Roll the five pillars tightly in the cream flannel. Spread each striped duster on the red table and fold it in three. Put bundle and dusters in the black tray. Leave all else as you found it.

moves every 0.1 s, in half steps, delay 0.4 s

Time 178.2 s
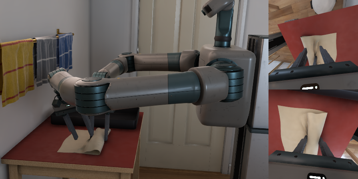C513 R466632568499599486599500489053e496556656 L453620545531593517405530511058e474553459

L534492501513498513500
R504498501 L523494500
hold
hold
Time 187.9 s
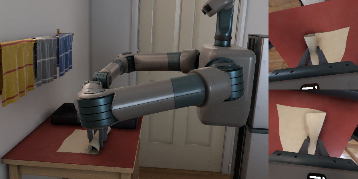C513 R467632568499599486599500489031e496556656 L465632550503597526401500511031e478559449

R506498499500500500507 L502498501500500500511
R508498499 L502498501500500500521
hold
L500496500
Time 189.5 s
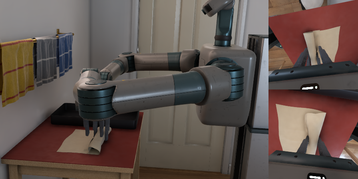C513 R468632567499599486599500489038e496556656 L462618550503596528401500511046e478552448

L446506537517500501500e494520521
L452512536517500501497
L462522536517500501500
R503498500500502500500 L475532536516500499497
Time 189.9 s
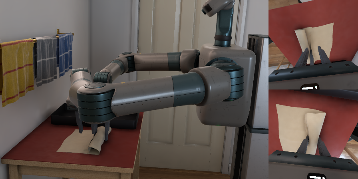C513 R468632567499599486599500489038e496556656 L454618555505593535401501511040e477555450

L489542537516500499500
L499548534516500499497
L504544528513498500500
L504534521510498500497
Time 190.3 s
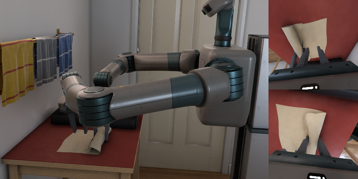C513 R468632567499599486599500489038e496556656 L445622562505589545401500512034e477560454

L505520514
L502508507503500500497
hold
L502500501500500500497
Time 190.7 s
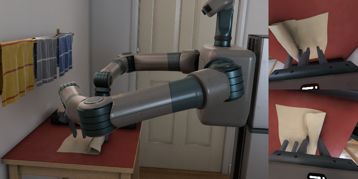C513 R468632567499599486599500488038e496556656 L445629567506586551401500511028e478568455

hold
L503498500500500500497
L503498500
L503498500500500500497
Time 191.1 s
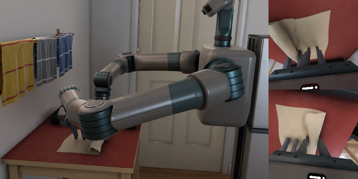C513 R468632567499599486599500488038e496556656 L445630567506585552401500511022e478569455

L500500500
L500502500500500500497
L502504501
L503504500500500500497
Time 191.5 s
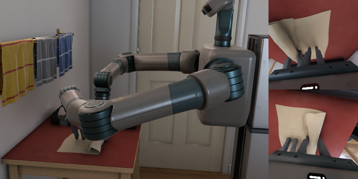C513 R468632567499599486599500488038e496556656 L445630568506585552401500511016e478569455

L503504500
hold
L503502500502500501497
hold
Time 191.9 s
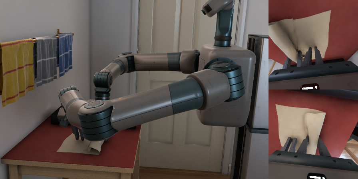C513 R468632567499599486599500488038e496556656 L445631568506585552401500511010e478570456

L503500500500500500505
hold
hold
hold
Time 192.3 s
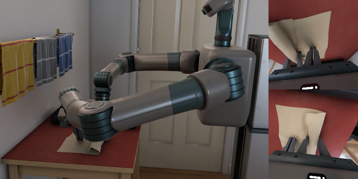C513 R468632567499599486599500488038e496556656 L445632568506585553401500511005e478570455

hold
hold
hold
hold
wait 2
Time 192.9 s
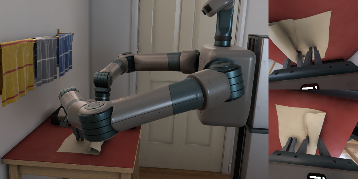C513 R468632567499599486599500488038e496556656 L445632567506585553401500511009e478570455

hold
L503502500
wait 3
R506498499
R508498499
R508498499
R508498499
R508498499
R510498500
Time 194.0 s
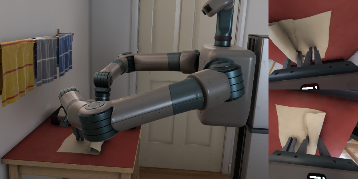C513 R468632567499599486599500488038e496556657 L445632567506585553401500511009e478570455

R511498499
R511498499
R511498499
R510498500
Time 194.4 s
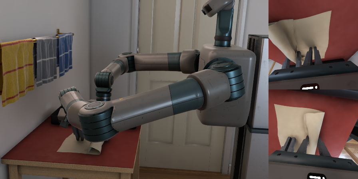C513 R469632567499599486599500488038e497556657 L445632567506585553401500511009e478570455

R510498500
R510498500
R511500499
R511500499
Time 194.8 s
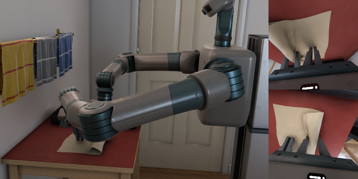C513 R471632567498599486599500488038e497556657 L445632567506585553401500511009e478570455

R511498499
R508498499
hold
hold
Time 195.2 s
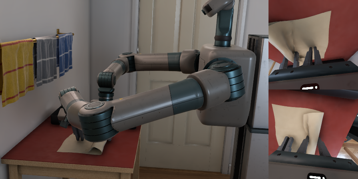C513 R472632567498599486599500488038e497556657 L445632567506585553401500511009e478570455

hold
hold
hold
hold
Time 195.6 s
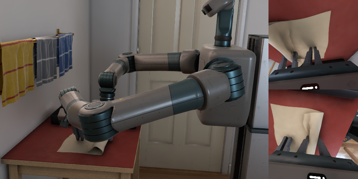C513 R473632567498599486599500488038e497556657 L445632567506585553401500511009e478570455

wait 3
R503498500
R506498499
hold
R507498501
R507498501
R507498501
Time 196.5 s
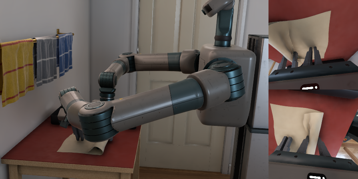C513 R473632567499599486599500488038e497556657 L445632567506585553401500511009e478570455

R507500501
R508500499
hold
R508498499
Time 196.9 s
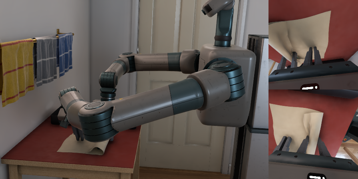C513 R474632567499599486599500488038e497556657 L445632567506585553401500511009e478570455

R506498499500500500497
R506498499500500500490
R503498500
R503498500500500500508
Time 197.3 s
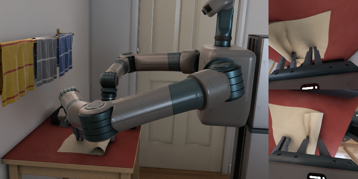C513 R475632567499599486599500488038e497556658 L445632567506585553401500511009e478570455

hold
hold
hold
hold
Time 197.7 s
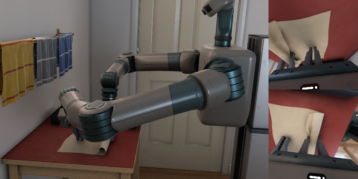C513 R475632566499599486599500488030e497556658 L445632567506585553401500511009e478570455

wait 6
R499500502500500500497
R496500502500500500497
R494502501500500500497
hold
R497500500499500502497
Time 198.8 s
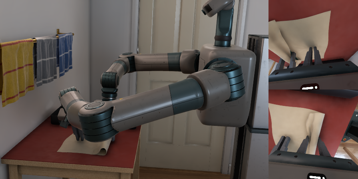C513 R476632566499599486599500488038e497556658 L445632567506585553401500511009e478570455

R497498500
R497498500500500500497
hold
R500498500502500501497
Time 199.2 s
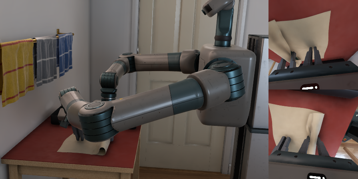C513 R475632567499599486599500488030e497557657 L445632567506585553401500511009e478570455

R503498500502500501497
hold
R503500500
hold
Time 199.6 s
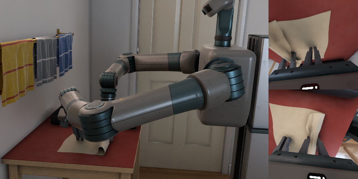C513 R474632567499599486599500488030e497557657 L445632567506585553401500511009e478570455

hold
hold
hold
hold
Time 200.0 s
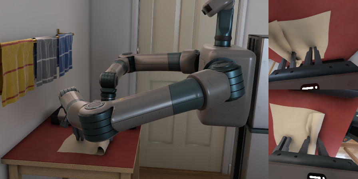C513 R474632567498599487599500488031e497556657 L445632567506585553401500511009e478570455

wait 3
L502490497
L503476490499500502504
L507458481
L513448470496500505511
L520450457494500508500e505458464
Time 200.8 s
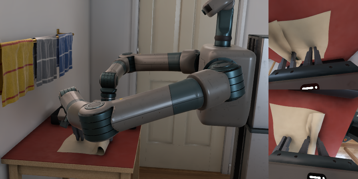C513 R474632567498599487599500488031e497556657 L445632567506585553401500511009e478570455

R503500500498500499500 L524454450490500513518
R503498500498500493500 L530458445489500514500
R504496501498500486500 L532462442486498515507
R507494501497500478500 L534464440486498515500
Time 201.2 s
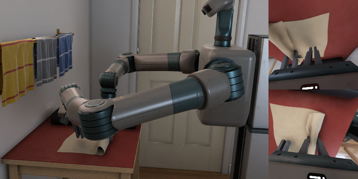C513 R474632567498599487599500488031e497556657 L446626564505585552401499511009e479565451

R508492499498500473500 L534466443486498515507
R507490498495500471500 L539470449488500516500
R508490499496500469497 L542472459488500519506
R507490501496500469497 L548480471487498523500
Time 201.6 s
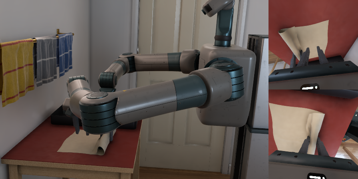C513 R474632567503599486599495488031e497557657 L451619555497589546401491511034e481558442

R507490501497500468497 L551484484488496529506
R507492501497500468497e490512474 L556490496491496531500
R507492501496500466497e488510470 L559492502491496534507
R507490498494500468497e489514471 L561498507491498534500
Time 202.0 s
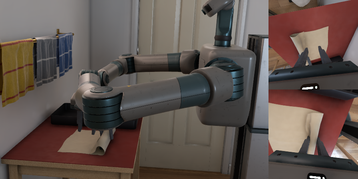C513 R475631566520597483597478488030e496559655 L457614546487591540402482511047e484553436

R506490499496500469500 L558502510491496534500
R507490501496500469500 L555512514491496531500
R507490501496500469500 L548520517491494531500
R507492501497500468500 L538524517495494526500
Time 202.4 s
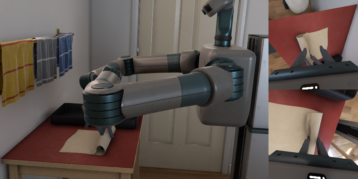C513 R476630566536592482592462489029e495560652 L464613545472590535406467510060e483552437

R506492499497500468500 L527522514496496522500
R507492498497500468500 L517514508
R507492498494500468500
R507492501494500468500
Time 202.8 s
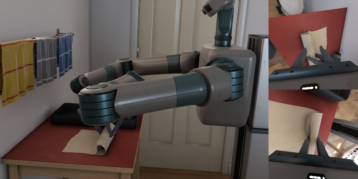C513 R477629566552583480583446490029e493563647 L473615547455584530414450510060e479556446

R507492501496500469500
R506494499498500473500
R504494501499500479500
hold
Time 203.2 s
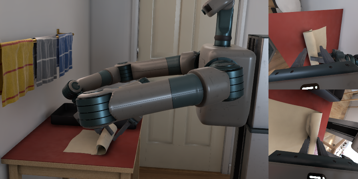C513 R478628566567571478571431491029e492567641 L476618549447580527419443509060e477561454

R504496501
R503496500
hold
hold
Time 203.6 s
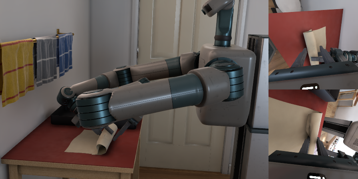C513 R478627566577559477559420493029e491572635 L477618548447580527419443510060e477561454

hold
hold
hold
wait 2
R502496501 L502498507
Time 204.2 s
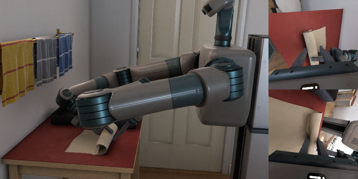C513 R478627566579557477557418493029e491572634 L477618548447580527419443510060e477561454

R502492501 L503498512500500500497
R502488501 L503496520e493492525
R502484501 L502496527500500500497
R503486500 L502494530
R503488500 L502494530
L502494527
R502494501498500499500 L500496520
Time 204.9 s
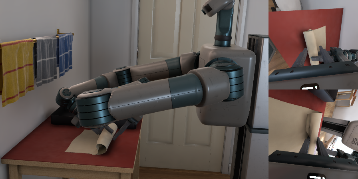C513 R478626566579557477557418493029e491572634 L477618550447580527419443510057e476560456

hold
hold
L503498502
hold
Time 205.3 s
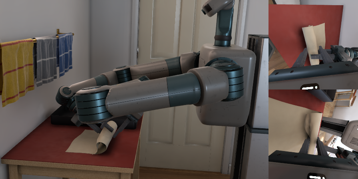C513 R478624566579557477557418493029e491571635 L477617555447580527419443510054e474560463

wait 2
R503498500
hold
R506498499
hold
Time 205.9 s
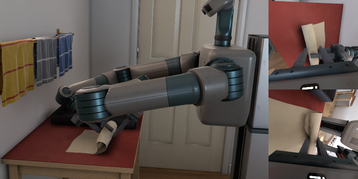C513 R478624566579557476557418493029e491571635 L476617556447580527419443510054e474560463

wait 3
L500500500
L499502502
L498506503
L496508502
L495510504
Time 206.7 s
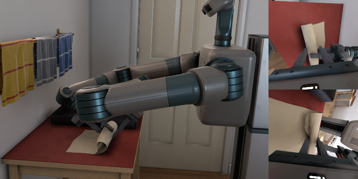C513 R479624566579557476557418494029e491571635 L477617556447580527419443510054e474560463

L495510504
L494510505
L494510505
L494510505
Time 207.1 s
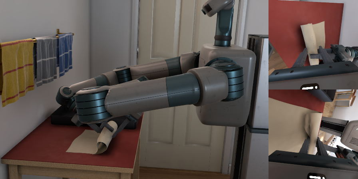C513 R479624566579557476557418493029e491572635 L476618557447580527419443510054e474560463

L494512505
L492512504
L492510504
L492510504
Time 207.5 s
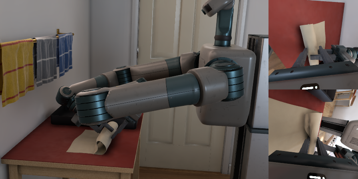C513 R478624566579557476557418493028e491571635 L474620557447580527418443510054e474562463

L492510504
L492510504
L492510504
L492510504
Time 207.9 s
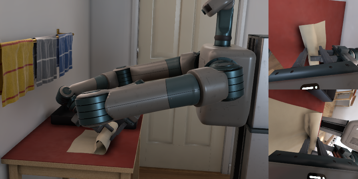C513 R478624566579557476557418493029e491571635 L473622558447581527418443510055e474563463

L492510504
R503498500500500500500 L503496500
hold
hold
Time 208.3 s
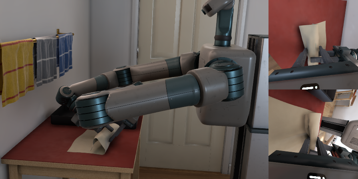C513 R478624566579557476557418493028e491571635 L472624559447581527418443510055e475564463

hold
hold
hold
L502498501500500500497
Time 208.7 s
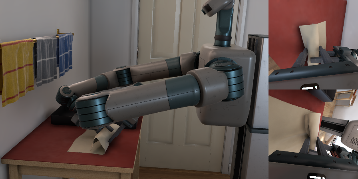C513 R478624566578557476557418493027e491571635 L472624559447580527418443510055e475565463

L500498500500500500508
L499496502502500501510
hold
L503498500499498502497
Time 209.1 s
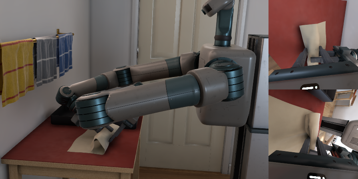C513 R478624566579557476557418493027e491571635 L472624559447580527418443510053e475565463

hold
L503498500500500500497
L502498501
L502498501500500500496
